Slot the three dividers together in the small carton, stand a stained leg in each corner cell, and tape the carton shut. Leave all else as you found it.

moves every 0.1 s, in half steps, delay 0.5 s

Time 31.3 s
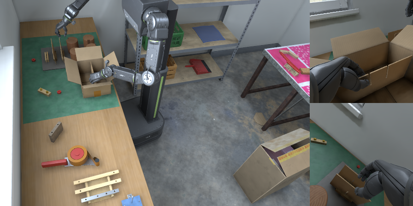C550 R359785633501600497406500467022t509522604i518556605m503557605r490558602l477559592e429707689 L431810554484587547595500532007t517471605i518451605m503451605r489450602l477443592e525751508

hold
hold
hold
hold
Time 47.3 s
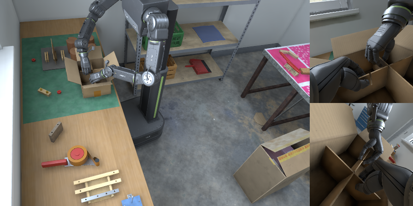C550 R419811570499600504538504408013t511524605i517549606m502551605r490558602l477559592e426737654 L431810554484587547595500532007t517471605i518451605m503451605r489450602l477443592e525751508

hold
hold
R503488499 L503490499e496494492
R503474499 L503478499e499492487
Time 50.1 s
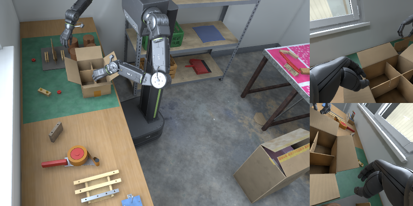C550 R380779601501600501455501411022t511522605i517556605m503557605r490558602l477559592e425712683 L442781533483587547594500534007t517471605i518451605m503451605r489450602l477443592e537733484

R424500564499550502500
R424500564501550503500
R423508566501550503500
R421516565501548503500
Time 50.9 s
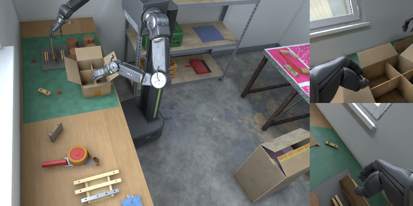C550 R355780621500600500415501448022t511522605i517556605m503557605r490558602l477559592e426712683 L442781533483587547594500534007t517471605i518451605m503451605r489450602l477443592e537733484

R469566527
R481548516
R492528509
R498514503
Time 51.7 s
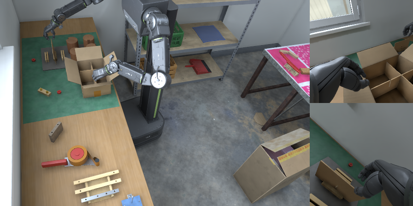C550 R339796635501600500405500468022t511522605i517556605m503557605r490558602l477559592e423722671 L442781533483587547594500534007t517471605i518451605m503451605r489450602l477443592e537733484

hold
hold
R503496499
hold
R503496499
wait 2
R503504499
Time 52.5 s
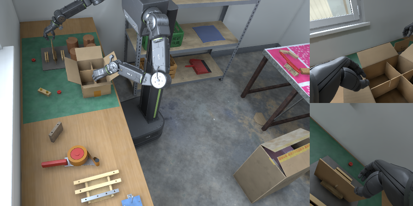C550 R339797635500600500405500468022t511522605i517556605m503557605r490558602l477559592e423722671 L442781533483587547594500534007t517471605i518451605m503451605r489450602l477443592e537733484

R503514499
R503528499
R503542499
R504550501
R504552501
R504544501
R503532499
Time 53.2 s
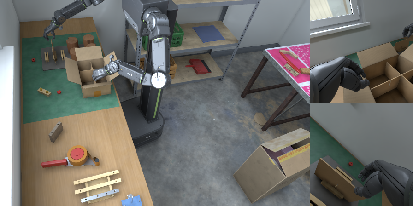C550 R339800635500600500405500468022t511522605i517556605m503557605r490558602l477559592e423723670 L442781533483587547594500534007t517471605i518451605m503451605r489450602l477443592e537733484

R503520499
hold
hold
hold
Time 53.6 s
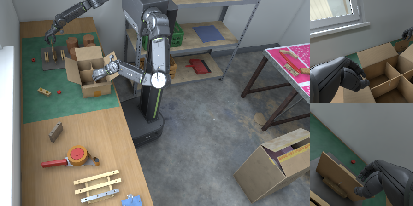C550 R339807635500600500405500468022t511522605i517556605m503557605r490558602l477559592e422727665 L442781533483587547594500534007t517471605i518451605m503451605r489450602l477443592e537733484

hold
Rt501507500i500494500m500495500
Rt501511500i501493500m500491499
Ri501493500m500490499
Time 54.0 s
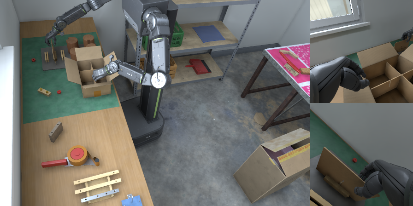C550 R339810635500600500405500468022t511522605i517556605m503557605r490558602l477559592e422728662 L442781533483587547594500534007t517471605i518451605m503451605r489450602l477443592e537733484

Ri500492499m500492498
Ri499493499m500495499
Rm500496499
Rt500502499m500495499
Rt500504498i500496499m500495498
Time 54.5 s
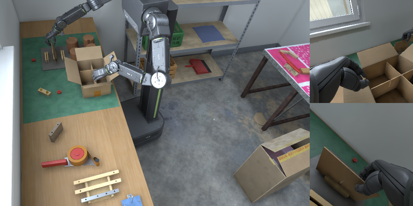C550 R339810635500600500405500468004t512532605i518549605m503547605r490558602l477559592e422728662 L442781533483587547594500534007t517471605i518451605m503451605r489450602l477443592e537733484

Rt500506497i500496498m501495497
Rt501508497i500495498
Rt501510496
Rt501513496i500497498m500498498
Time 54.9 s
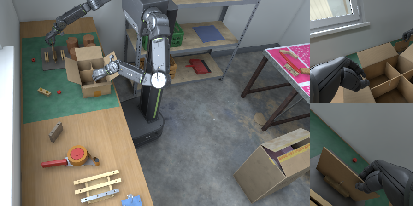C550 R339810635500600500405500468001t511531605i517545605m503544604r490558602l477559592e422728662 L442781533483587547594500534007t517471605i518451605m503451605r489450602l477443592e537733484

hold
hold
R503492499
R503484499
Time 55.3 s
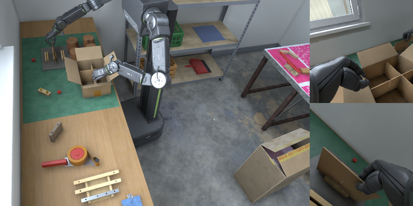C550 R339810635500600500405500468000t512532604i518543604m504543604r490558602l477559592e422728662 L442781533483587547594500534007t517471605i518451605m503451605r489450602l477443592e537733484

R503468499
R503454499
R504444501e501470537
R504442501
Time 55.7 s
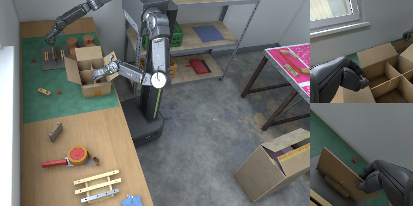C550 R339809635500600500405500468000t512533604i518545604m504545604r490558602l477559592e422728662 L442781533483587547594500534007t517471605i518451605m503451605r489450602l477443592e537733484

R503450499
R503464499
R503478499
hold
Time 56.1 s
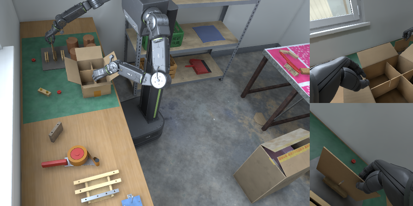C550 R339804635500600500405500468000t512533604i518545604m504545604r490558602l477559592e422725667 L442781533483587547594500534007t517471605i518451605m503451605r489450602l477443592e537733484

hold
hold
hold
R503488499
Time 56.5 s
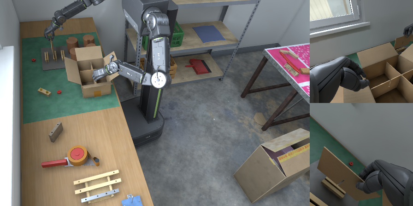C550 R339798635500600500405500468000t512533604i518545604m504545604r490558602l477559592e422722671 L442781533483587547594500534007t517471605i518451605m503451605r489450602l477443592e537733485

R503474499
R503448499
R504422498499498502500
R510396492499496502500
R520378485500490500500
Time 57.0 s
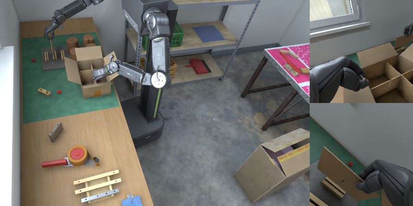C550 R339797635500600500405500468000t512533604i518545604m504545604r490558602l477559592e423722671 L442781533483587547594500534007t517471605i518451605m503451605r489450602l477443592e537733485

R541380465500478500500
R563390447500466500500
R580406429498456499500
R588416422499452497500
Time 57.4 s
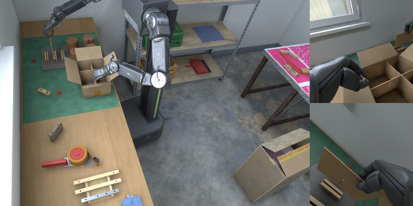C550 R339785635499600500406499467000t512533604i518545604m504545604r490558602l477559592e423717676 L442781533483587547594500534007t517471605i518451605m503451605r489450602l477443592e537733485

R590428419499450497500
R593442418498450499500
R593456418498448499500
R594470416498448499500
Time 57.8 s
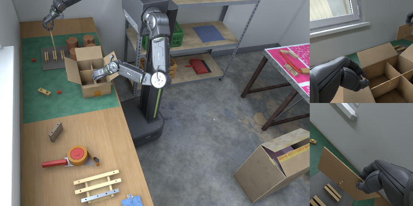C550 R348768626499600500413499451000t512533604i518545604m504545604r490558602l477559592e425707684 L442781533483587547594500534007t517471605i518451605m503451605r489450602l477443592e537733485

R593482418498448499500
R591490417498448499500
R591496417500448500500
R592498415498448499500
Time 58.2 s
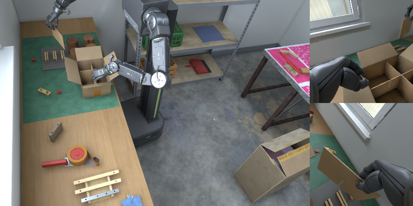C550 R362759614499600500429499429000t512533604i518545604m504545604r490558602l477559592e425702687 L442781533483587547594500534007t517471605i518451605m503451605r489450602l477443592e537733485

R591498417498450499500
R591498417498450499500e481530465
R591498417500450500500
R590498419500450500500
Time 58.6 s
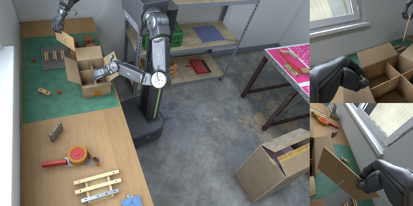C550 R374757602500600500448499414000t512533604i518545604m504545604r490558602l477559592e425704686 L442781533483587547594500534007t517471605i518451605m503451605r489450602l477443592e537733485

R590498419500450500500
R590498419498450499500
R590498419498450499500
R590500419498450499500
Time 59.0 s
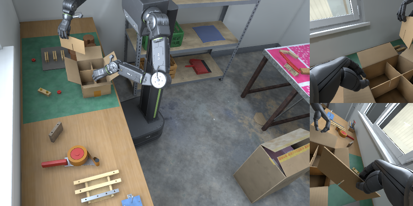C550 R388757589500600499474499404000t512533604i518545604m504545604r490558602l477559592e422709680 L442781533483587547594500534007t517471605i518451605m503451605r489450602l477443592e537733485

R592506420500450500500
R590514421500452500500
R582536430500460500500
R570556441500470500500
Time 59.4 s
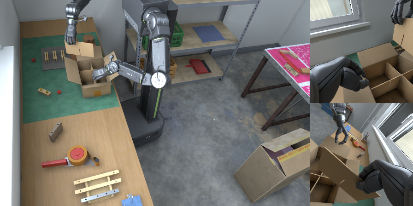C550 R403757575500600499504499400000t512533604i518545604m504545604r490558602l477559592e418716671 L442781533483587547594500534007t517471605i518451605m503451605r489450602l477443592e537733484

R553572459
R539576471
R527564482
R520550489
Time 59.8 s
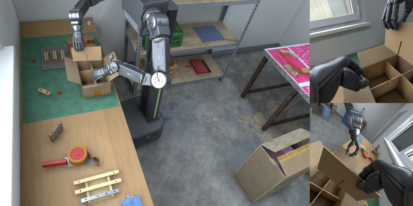C550 R417761562501600500529499404000t512533604i518545604m504545604r490558602l477559592e416722659 L442781533483587547594500534007t517471605i518451605m503451605r489450602l477443592e537733485

R511530495
hold
hold
hold
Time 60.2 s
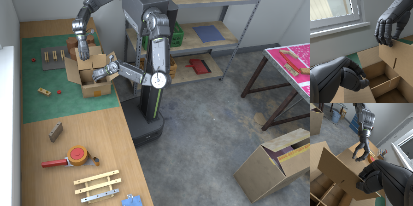C550 R422771558501600500534500406000t512533604i518545604m504545604r490558602l477559592e418729653 L442781533483587547594500534007t517471605i518451605m503451605r489450602l477443592e537733484

R502498501
hold
hold
hold
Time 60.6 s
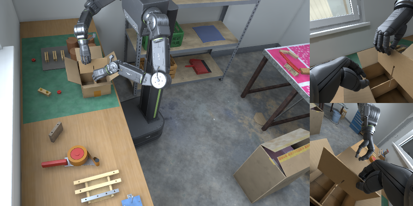C550 R424775557501600500534499406000t512533604i518545604m504545604r490558602l477559592e419730652 L442781533483587547594500534007t517471605i518451605m503451605r489450602l477443592e537733484

hold
hold
R501500503
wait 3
R500504500
R500510500
R500522500
R502532501
R502538501
R502540501
R502534501
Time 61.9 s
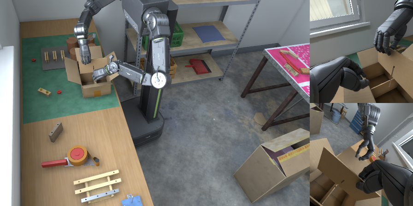C550 R423776557501600500534499406000t512533604i518545604m504545604r490558602l477559592e420731652 L442781533483587547594500534007t517471605i518451605m503451605r489450602l477443592e537733484

R502526501
R502516501
hold
hold
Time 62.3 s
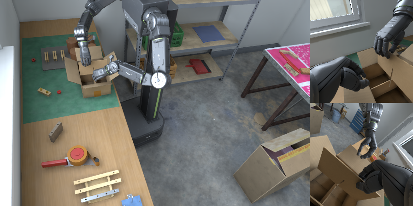C550 R423781557501600500534499406000t512533604i518545604m504545604r490558602l477559592e421732651 L442781533483587547594500534007t517471605i518451605m503451605r489450602l477443592e537733484

hold
hold
R503504502
R503512502
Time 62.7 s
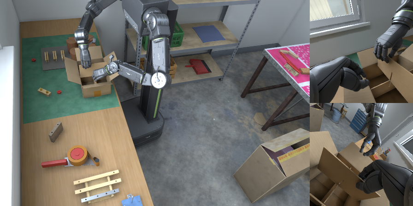C550 R423785557501600500534499406000t512533604i518545604m504545604r490558602l477559592e422733651 L442781533483587547594500534007t517471605i518451605m503451605r489450602l477443592e537733484

R503524502
R502536501
R502544501
R501546503
R501540503
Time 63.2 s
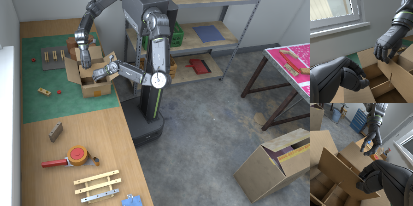C550 R423786557501600500534499406000t512533604i518545604m504545604r490558602l477559592e422733651 L442781533483587547594500534007t517471605i518451605m503451605r489450602l477443592e537733484

R502530501
hold
hold
hold
